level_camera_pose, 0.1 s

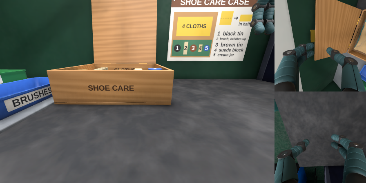R 293 -66 250, 0 100 -1, 2 1 100, 59, tips 0 -39 145, 12 38 147, -12 38 147. L -73 -314 515, 1 57 82, 1 82 -57, 34, tips 0 26 145, 12 -25 146, -12 -25 146. Base. Head 0 17. Camera 123, 0 30 96, 100 0 0
R573483312500600499502501600059t500500500i500500500m500500500 L482421379501557582501582443034t500500500i500500500m500500500 B500500500 E500500

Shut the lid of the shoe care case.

R573483312500600500502500600060i500501500m500501500 L482421378501557582501582443034 B528500500 E501499
